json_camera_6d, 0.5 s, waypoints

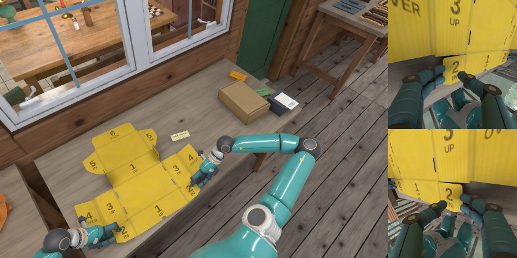R 9 238 1047, -50 75 43, 66 1 75, 24, tips 0 -19 145, 12 22 147, -12 22 148. L -300 395 907, 44 27 86, 70 -70 -13, 23, tips 0 19 146, 12 -21 147, -12 -21 148. Base. Camera 1006, 4 -62 -79
{"right": {"position": [0.009, 0.238, 1.047], "rotation": [-0.565, -0.656, 0.501, 0.659, 0.006, 0.752], "gripper": 0.024, "thumb": [0.000, -0.019, 0.145], "index": [0.012, 0.022, 0.147], "middle": [-0.012, 0.022, 0.148]}, "left": {"position": [-0.300, 0.395, 0.907], "rotation": [-0.568, -0.656, 0.496, 0.697, -0.705, -0.135], "gripper": 0.023, "thumb": [0.000, 0.019, 0.146], "index": [0.012, -0.021, 0.147], "middle": [-0.012, -0.021, 0.148]}, "base": [0.000, 0.000, 0.000]}

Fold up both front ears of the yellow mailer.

{"right": {"position": [-0.014, 0.224, 1.004], "rotation": [-0.564, -0.659, 0.497, 0.455, 0.254, 0.854], "gripper": 0.013, "thumb": [0.000, -0.019, 0.145], "index": [0.012, 0.010, 0.145], "middle": [-0.012, 0.011, 0.145]}, "left": {"position": [-0.275, 0.356, 0.887], "rotation": [-0.564, -0.660, 0.496, 0.514, -0.751, -0.415], "gripper": 0.013, "thumb": [0.000, 0.019, 0.146], "index": [0.012, -0.010, 0.145], "middle": [-0.012, -0.012, 0.145]}, "base": [0.000, 0.000, 0.000]}
